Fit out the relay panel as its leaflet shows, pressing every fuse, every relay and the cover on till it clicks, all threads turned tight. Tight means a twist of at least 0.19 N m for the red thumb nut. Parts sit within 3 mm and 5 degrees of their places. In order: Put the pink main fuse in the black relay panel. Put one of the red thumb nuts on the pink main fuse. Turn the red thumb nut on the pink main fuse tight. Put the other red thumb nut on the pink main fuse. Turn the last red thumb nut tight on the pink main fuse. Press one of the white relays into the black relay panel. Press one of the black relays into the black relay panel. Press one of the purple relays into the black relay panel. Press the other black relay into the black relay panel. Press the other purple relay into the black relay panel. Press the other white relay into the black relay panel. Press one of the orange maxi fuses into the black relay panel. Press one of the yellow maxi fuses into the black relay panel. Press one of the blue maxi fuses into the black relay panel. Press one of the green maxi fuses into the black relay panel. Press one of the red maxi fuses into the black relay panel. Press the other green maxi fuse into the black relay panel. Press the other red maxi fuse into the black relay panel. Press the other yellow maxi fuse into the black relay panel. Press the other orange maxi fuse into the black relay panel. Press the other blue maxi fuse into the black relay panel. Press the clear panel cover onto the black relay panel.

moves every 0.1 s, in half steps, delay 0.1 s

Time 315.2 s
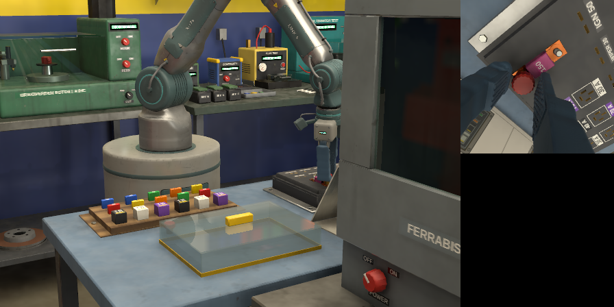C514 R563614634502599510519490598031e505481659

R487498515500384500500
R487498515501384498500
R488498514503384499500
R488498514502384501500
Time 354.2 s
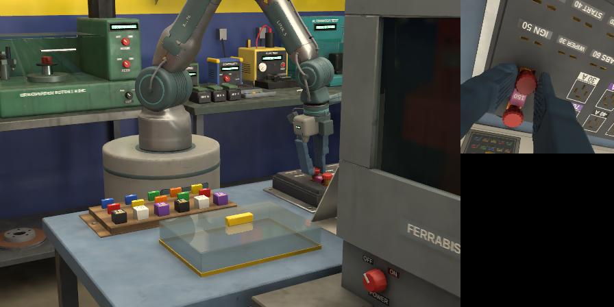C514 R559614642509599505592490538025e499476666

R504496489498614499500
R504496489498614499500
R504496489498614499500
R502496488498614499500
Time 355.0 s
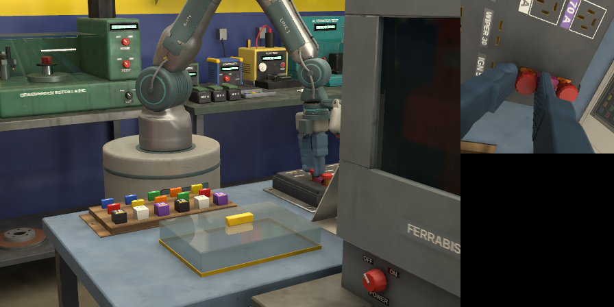C514 R557614637504599491534490407024e500475668

R503494490500572500500
R503494495500540500500
hold
hold
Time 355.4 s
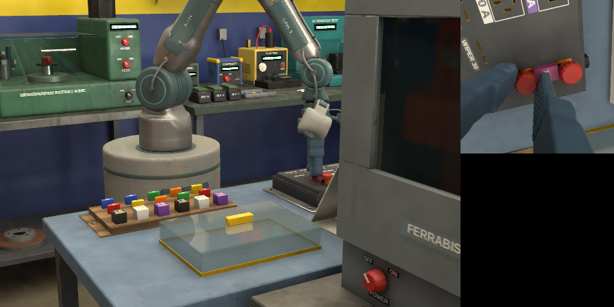C514 R556614637501599490501490401024e501476668

hold
R503496499500498500510
R502496501500492500506
R501496503500474500500
R498498503500450500500
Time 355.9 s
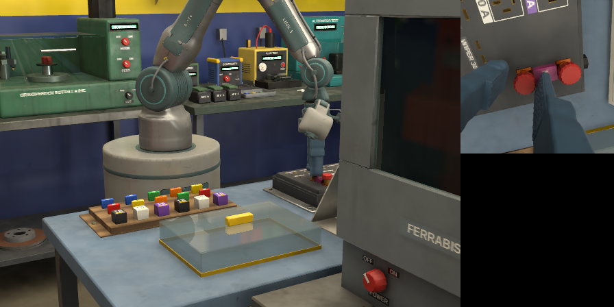C514 R556613637501599490508490401033e501476668

R494498503500422500500
R490498506500400500500
R489498507502388501500
R488498509502384501500
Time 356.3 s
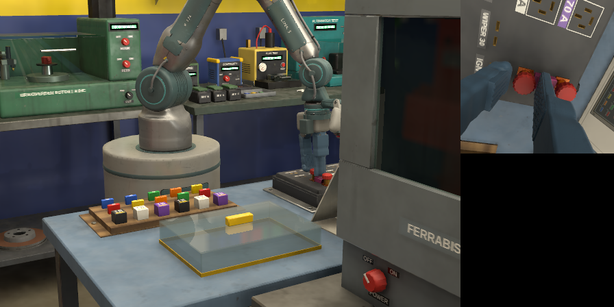C514 R559614638507599493566490426031e500476667

R488498509502384501500
R488496509502386501500
R486498508502386501500
R485496510503384499500
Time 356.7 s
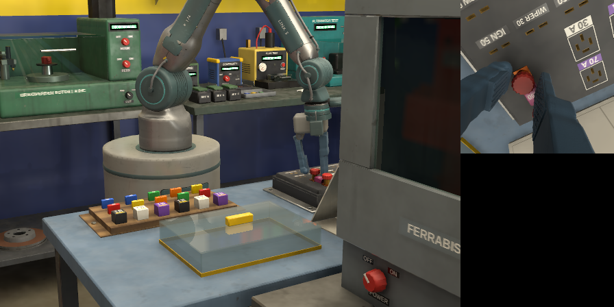C514 R560613640510600500599490497031e500476666

R485498510503384499500
R485496510500386500500
R487492511500386500500
R486488513502384501500
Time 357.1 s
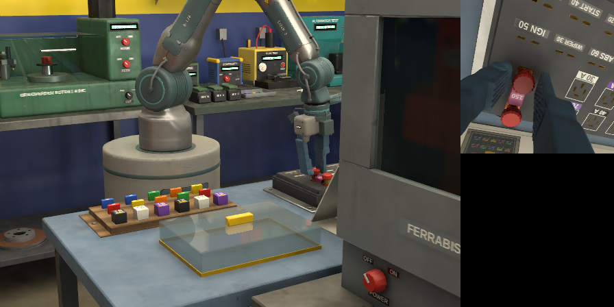C514 R559613643507600507571490570031e500476666

R486484513503384499500
R486484513503386499500
R486488513501386498500
R488494514500386500500
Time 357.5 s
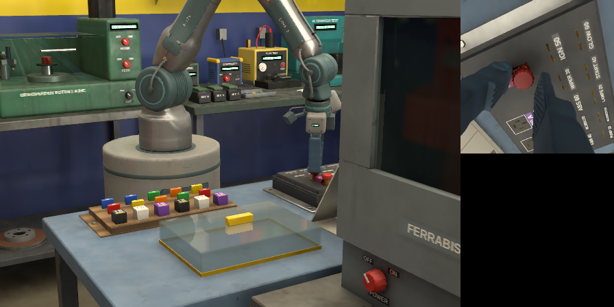C514 R556611645500599510498490599031e499476666

R488498514500384500500
R488498514500386500500
R488498514500386500500
R489498515502386501500
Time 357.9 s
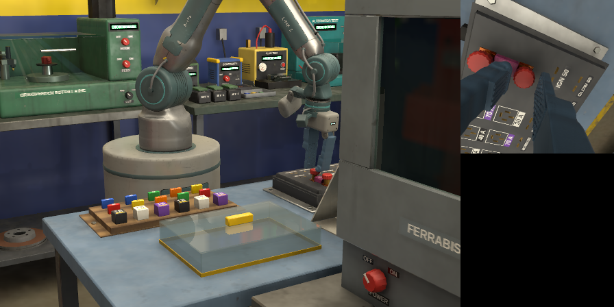C514 R553611643493600507426490567031e500476666

R490504513502386501500
R490512513500386500500
R490512513500386500500
R492508514500386500500
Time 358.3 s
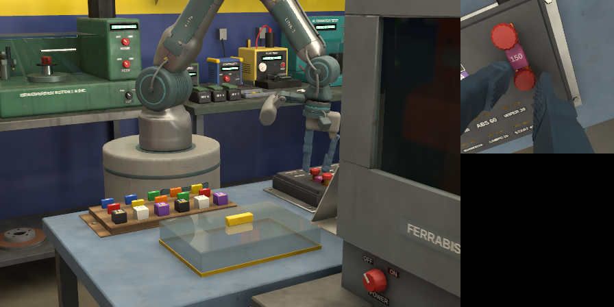C514 R552613640490599499401490492031e502477666

R491502511500386500500
R492500509502388501500
R492498507502406501500
R495498504502428501482
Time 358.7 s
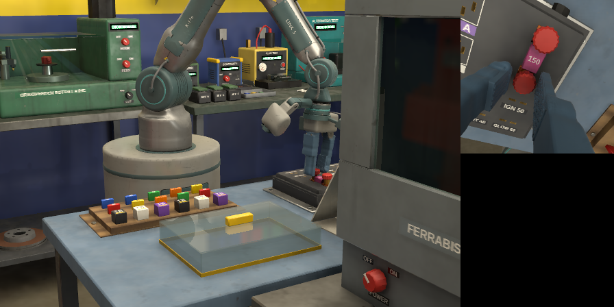C514 R553614638493599492434490426031e502477667

R496496502500460500500
hold
hold
hold
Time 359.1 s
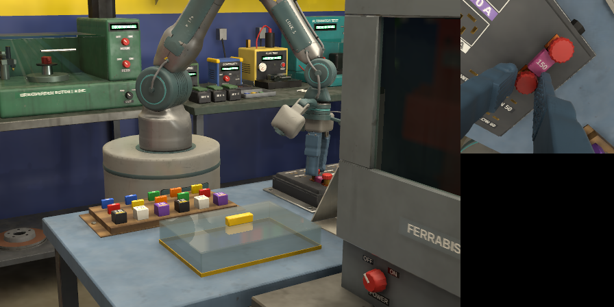C514 R554614638494599491448489415024e502477668

hold
R502496497501522503500
R504496493502546501500
R505496491502570501500
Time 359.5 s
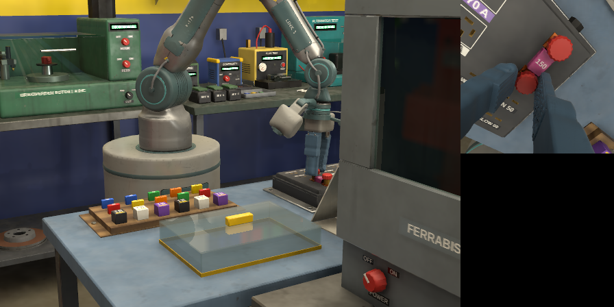C514 R554614638493599491436489424024e502477668

R506496490500584500500
R507496488500592500500
R507496488500594500500
R507496488500594500500
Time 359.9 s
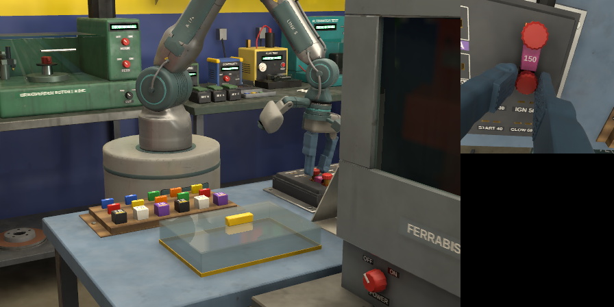C514 R552614640490599497404489475024e503477667

R509496489500594500500
R508496491500594500500
R508496491500594500500
R508496491500594500500
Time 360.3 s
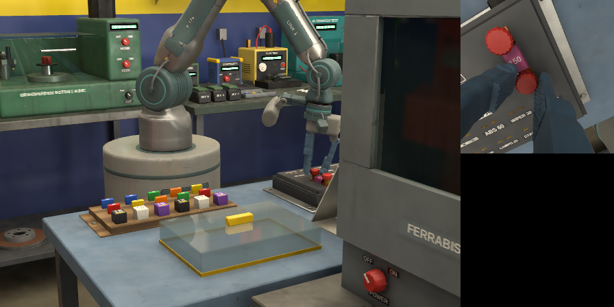C514 R553614642490599504409490541024e503478666

R508496491500592500500
R508496491500592500500
R509496492500594500500
R508496493500594500500
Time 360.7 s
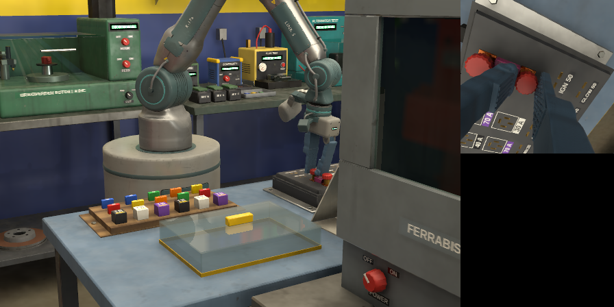C514 R554614643494599509453490588024e502478665

R508496493498594499500
R507496492498594499500
R507496492500594500500
R506496494500594500500
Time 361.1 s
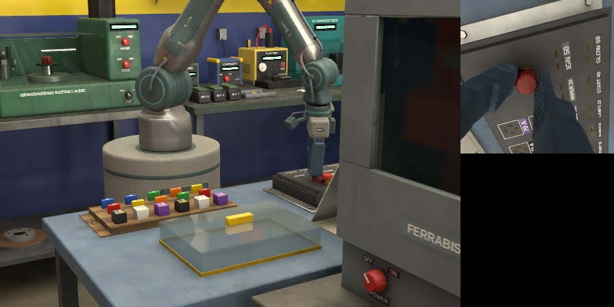C514 R557614644501599510517490598025e501477665

R497498505500482500500
hold
hold
hold
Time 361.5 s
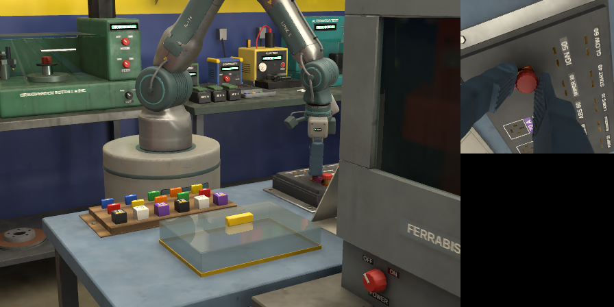C514 R556614644500599511509489599024e501477664

hold
R501498505498514499500
R504498505498532499500
R504498505500542500500
R502498504500540500500
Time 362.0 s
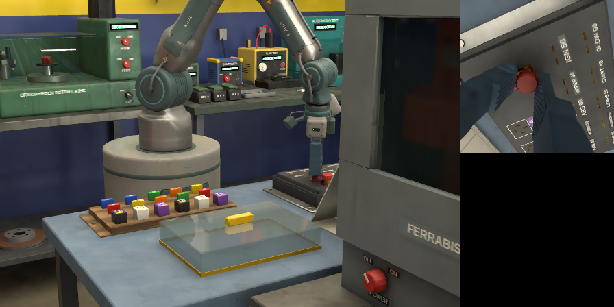C514 R557614644503599510523490597024e501477665

R501498505500528500500
hold
hold
hold
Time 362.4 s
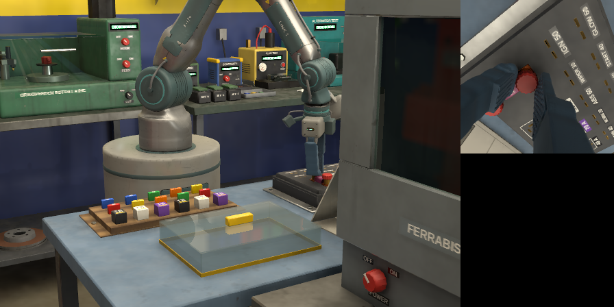C514 R557614643504599509537490592024e500476665

R499498506500500500500
R498498503500498500510
R498498503500498500507
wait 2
R497496501
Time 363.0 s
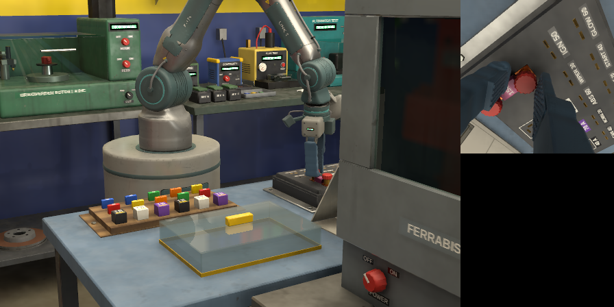C514 R557614644504599509536490593031e500476665

R499490502
R501480503
R500456504
R495434504
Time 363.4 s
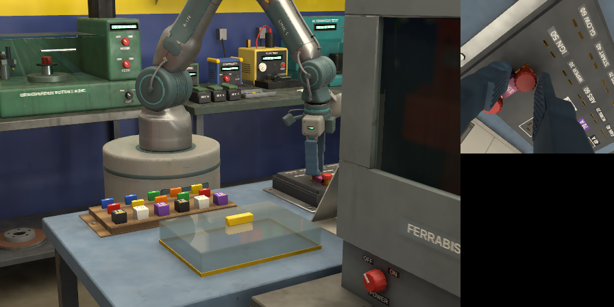C514 R557611644504599509536490593031e498475666

R476428505497500505500
R456438505494500510500
R440460508493500512500
R439480509496500511500
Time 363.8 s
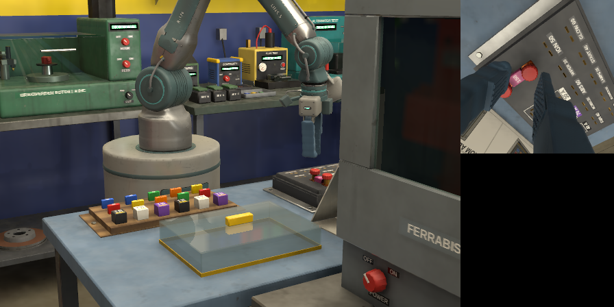C514 R553599641503600504536495593031e488469671

R457500508498500508500
R479512504
R494512503
R498504503499500502500
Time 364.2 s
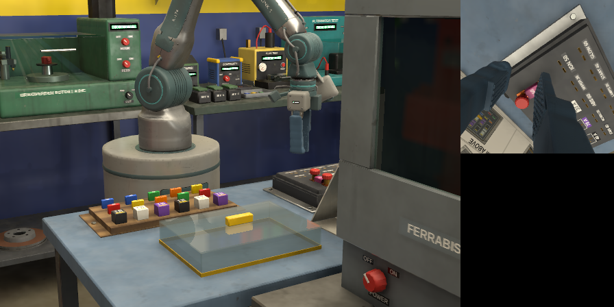C514 R546599637500600501536499593031e487469670

hold
hold
hold
B496500500
